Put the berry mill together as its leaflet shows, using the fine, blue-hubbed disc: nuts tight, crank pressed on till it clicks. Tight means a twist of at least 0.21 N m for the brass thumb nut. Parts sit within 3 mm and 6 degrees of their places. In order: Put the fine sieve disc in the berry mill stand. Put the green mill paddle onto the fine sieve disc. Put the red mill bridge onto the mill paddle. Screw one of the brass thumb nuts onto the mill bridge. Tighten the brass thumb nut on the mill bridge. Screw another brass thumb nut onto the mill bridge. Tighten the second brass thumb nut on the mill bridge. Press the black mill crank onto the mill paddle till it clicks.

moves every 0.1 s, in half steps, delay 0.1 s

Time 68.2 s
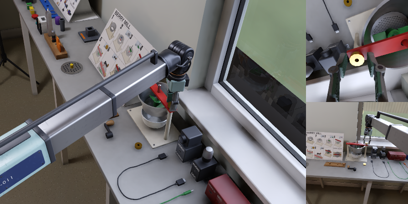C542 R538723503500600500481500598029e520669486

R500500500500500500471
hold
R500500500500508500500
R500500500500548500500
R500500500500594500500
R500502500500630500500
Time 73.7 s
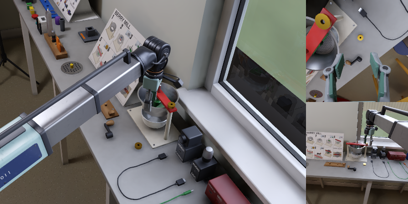C542 R514719492500600500490500401055e497668473

R476624488500358500500
R482624491500358500500
R486624492500362500500
R489622496500378500500
R493614497500400500500
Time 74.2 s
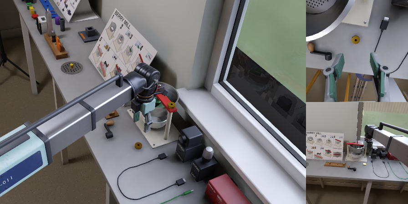C542 R510745490500600500577500436055e493690471

R496592499500432500500
R498568498500460500500
R500540498
hold
hold
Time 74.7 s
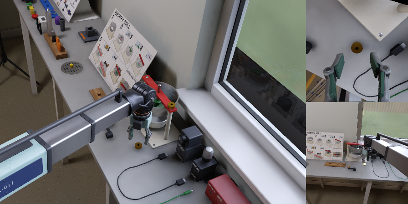C542 R509760489500600500596500471055e493701471

hold
hold
R501510504500490500492
R501520508500480500500
R501534508500472500500
R501542506500470500500
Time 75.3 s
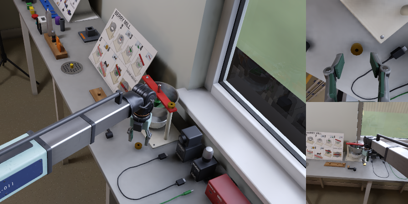C542 R510763490500600500597500477051e493704471

R501542504500476500500
R500534502
R500522500
hold
hold
